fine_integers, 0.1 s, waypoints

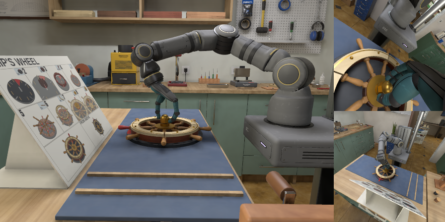R 465 1 70, 13 -5 -99, -92 36 -14, 32, tips 13 17 105, 17 62 105, 3 62 106. Base. Camera 450 808 268, 1 -98 -21, -100 -2 1
46517,104,7029,-17193,25273,-1815,3244,1289,1671,10452,1747,6191,10531,313,6159,10568,0,0,0

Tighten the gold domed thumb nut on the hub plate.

46513,103,7034,-17179,25290,-1815,2630,1282,1984,10449,1750,5940,10530,310,5877,10565,29,-80,8
